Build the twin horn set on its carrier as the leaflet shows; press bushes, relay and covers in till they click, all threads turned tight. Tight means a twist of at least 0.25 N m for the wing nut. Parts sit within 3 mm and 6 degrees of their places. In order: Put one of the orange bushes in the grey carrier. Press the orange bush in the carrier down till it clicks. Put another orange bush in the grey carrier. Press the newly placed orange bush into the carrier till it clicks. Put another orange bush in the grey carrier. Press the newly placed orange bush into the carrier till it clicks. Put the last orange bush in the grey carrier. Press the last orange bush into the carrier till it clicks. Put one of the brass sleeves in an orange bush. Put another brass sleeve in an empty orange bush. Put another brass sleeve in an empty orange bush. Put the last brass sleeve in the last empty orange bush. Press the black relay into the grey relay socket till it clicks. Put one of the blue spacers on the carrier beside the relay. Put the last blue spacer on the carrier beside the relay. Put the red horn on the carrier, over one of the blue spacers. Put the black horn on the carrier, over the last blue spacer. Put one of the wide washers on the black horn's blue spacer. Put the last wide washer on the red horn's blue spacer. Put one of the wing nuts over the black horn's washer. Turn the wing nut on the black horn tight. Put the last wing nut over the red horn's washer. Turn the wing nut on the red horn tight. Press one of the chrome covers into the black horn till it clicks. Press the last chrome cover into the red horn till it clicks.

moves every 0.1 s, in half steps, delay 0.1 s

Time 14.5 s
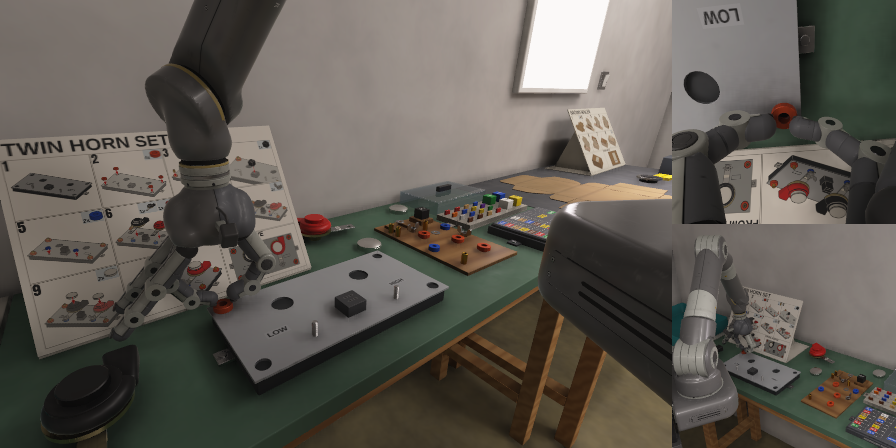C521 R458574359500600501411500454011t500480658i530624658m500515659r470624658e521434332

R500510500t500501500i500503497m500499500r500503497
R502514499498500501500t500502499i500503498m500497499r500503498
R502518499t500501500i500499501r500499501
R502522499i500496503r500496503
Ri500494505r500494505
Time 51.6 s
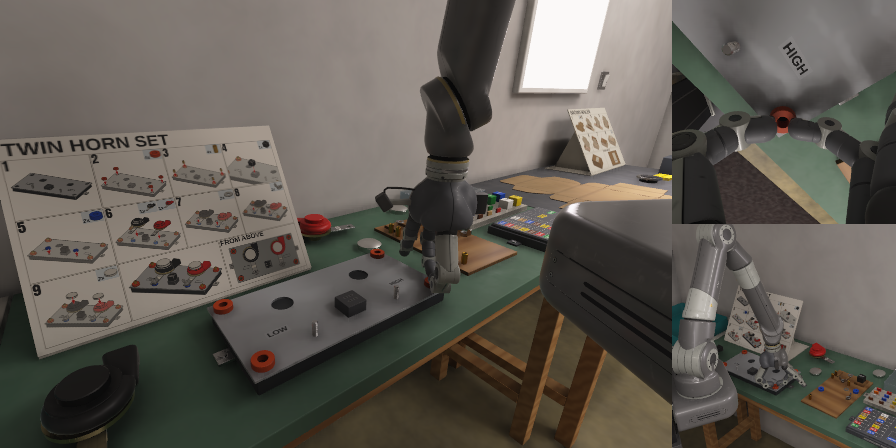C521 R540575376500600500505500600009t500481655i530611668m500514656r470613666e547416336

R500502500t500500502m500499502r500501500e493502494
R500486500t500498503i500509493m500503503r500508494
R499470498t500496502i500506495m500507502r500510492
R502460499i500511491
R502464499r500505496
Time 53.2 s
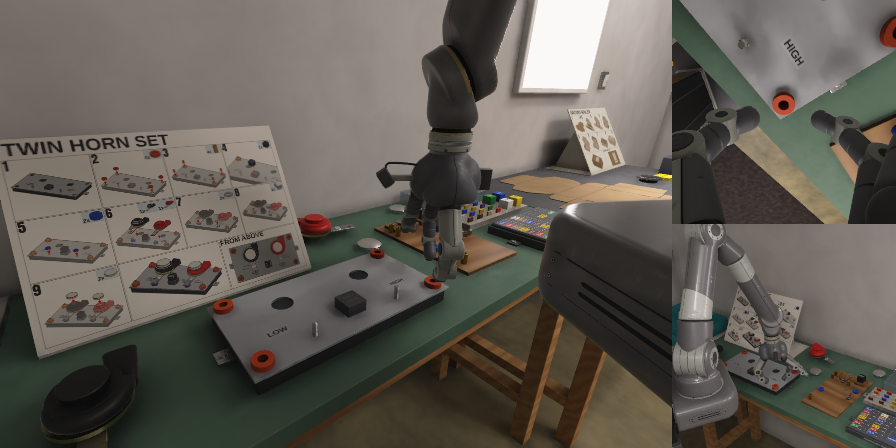C521 R540566376500600500505500600070t500454675i530622659m500548678r470625657e551411327

Rt500475496m500524497
Rt500488496
hold
R501500502500502500500t500501499i500502498m500497500
R504500505500506500500t500510500m500489500
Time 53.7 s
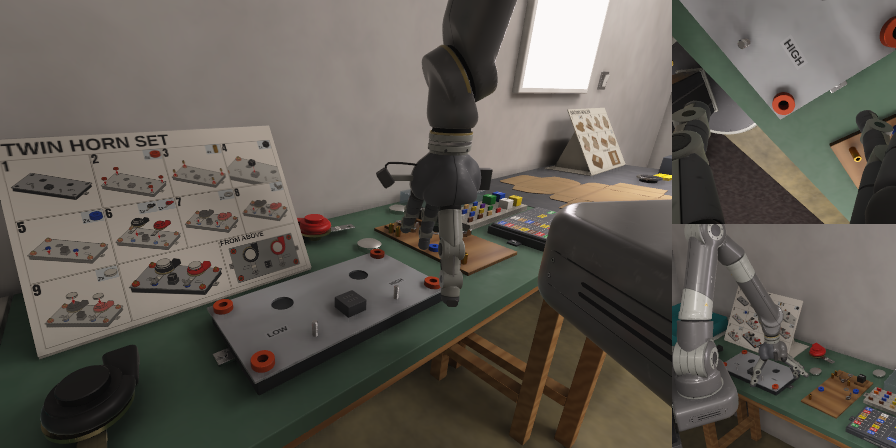C521 R540566376500600500505500600152t500409676i530622659m500589678r470625657e551411327

R508500510502510499500t500511500m500489500
R510498513502514499500t500510499i500503497m500490499
R510498513500516500500t500508499m500490499
R513500516502518499500t500507499m500490499
R516500519503522501500t500506500m500489500
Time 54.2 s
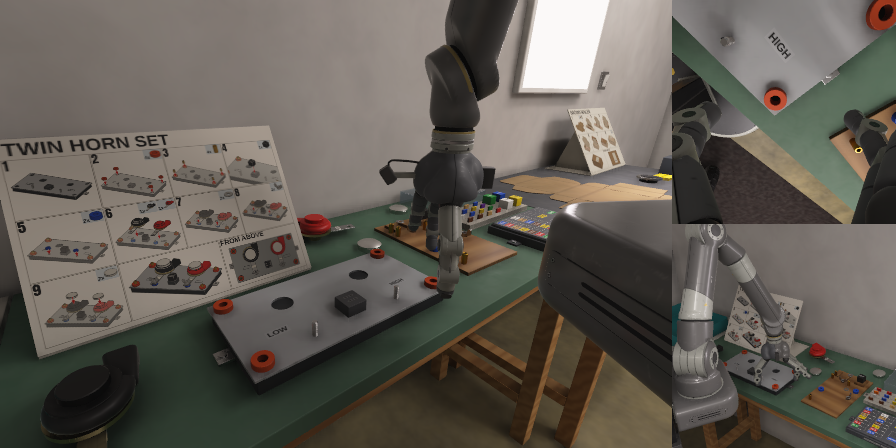C521 R542565378500600500515500599128t500422676i530621660m500574678r470625657e551412328

R520500522503524501500t500507500m500488500
R523500525502526499500t500507500m500487500
R521500526502530499500t500508500m500488500
R521498526502532499500t500509500m500488500
R524498527504530499500t500509500m500488500
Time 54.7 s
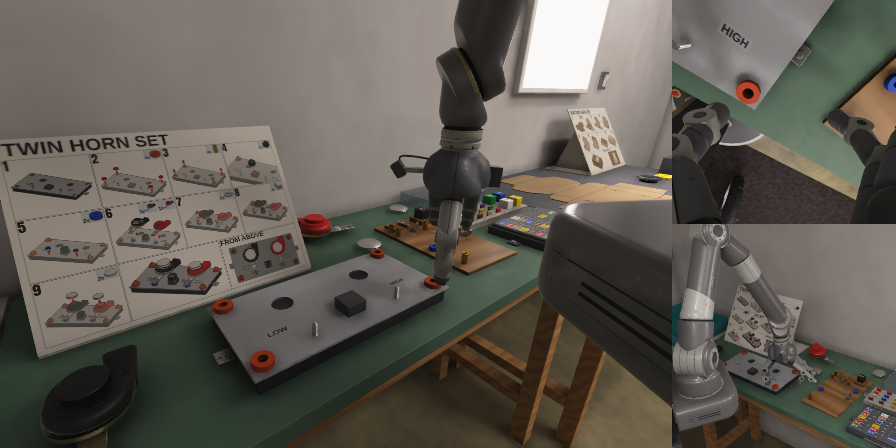C521 R547565385501600502539498592101t500432676i530621660m500556678r470625657e550413330

R524500529504530499500t500509500m500488500
R523500530501532497500t500509500m500488500
R522500528501530497500t500510500m500488500
R522498528504530499500t500510500m500488500
R524498527504532499500t500510500m500488500e478514509
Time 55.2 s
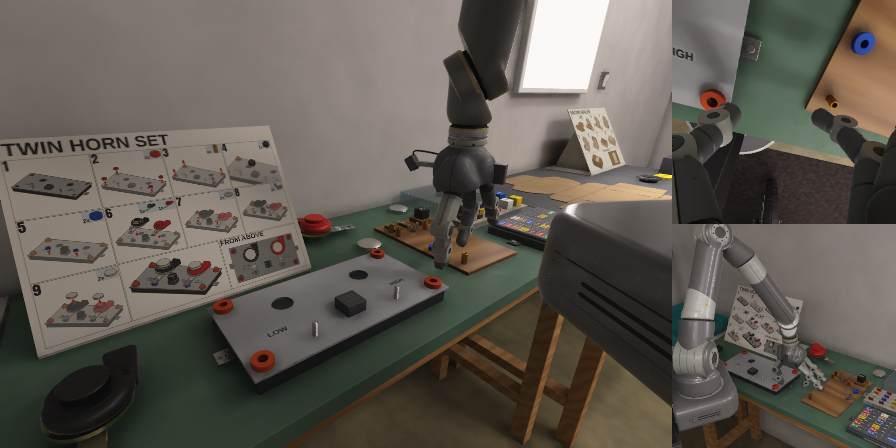C521 R553565393503600503564495576071t500444676i530621660m500538678r470625657e546416333

R523500525501532497500t500511500m500488500
R519500525501530497500t500512500m500488500
R518500523501530497500t500512500m500495500
R517500521501530497500t500513500m500495500
R513500516501528497500t500513500
